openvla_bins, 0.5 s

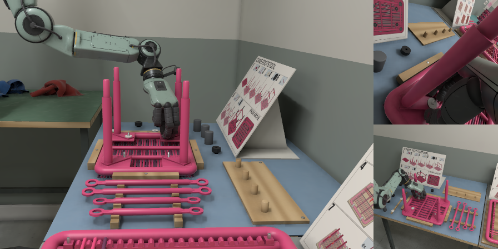R -64 21 1133, -4 96 27, 40 26 -88, 26, tips 19 34 149, 31 78 150, 8 79 149, -13 48 79. Base. Camera 372, 3 -96 -27

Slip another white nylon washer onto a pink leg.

124 100 130 127 138 130 59 128 128 128 128 128 128 128 124 127 128 128 128 128 128 128
